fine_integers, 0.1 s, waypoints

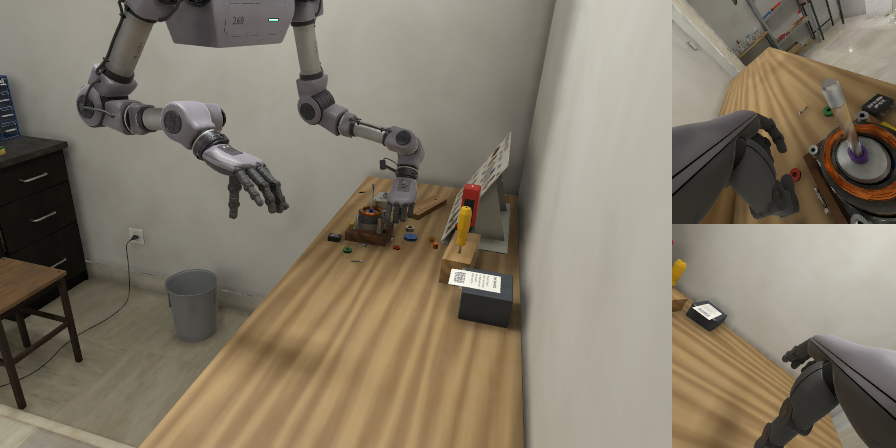R 323 -291 287, 35 -8 -93, 93 13 34, 96, tips 15 -12 123, 26 105 124, 5 106 125, -16 106 122, -40 102 103. L 359 252 67, 1 0 -100, -26 97 0, 17, tips 15 -24 108, 23 -69 110, 5 -43 74, -11 -40 66, -27 -38 59. Base. Camera 926 -951 658, -49 77 -41, 84 55 3
32260,-29136,28710,18687,21012,2524,9600,1503,-1205,12306,2592,10542,12444,500,10633,12532,-1610,10618,12174,-3972,10202,10319,35933,25217,6685,-4142,31068,50,1667,1526,-2424,10839,2286,-6855,10959,500,-4327,7364,-1130,-3997,6576,-2707,-3773,5941,0,0,0

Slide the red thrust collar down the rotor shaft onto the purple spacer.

32255,-29121,28693,18720,21017,2643,9600,1499,-1201,12307,2592,10539,12445,500,10631,12533,-1610,10615,12175,-3972,10200,10320,38023,24752,5185,-4121,30956,215,1615,1523,-2432,10839,2301,-6860,10956,500,-4333,7431,-1134,-3997,6591,-2716,-3790,5943,-4,-47,-3
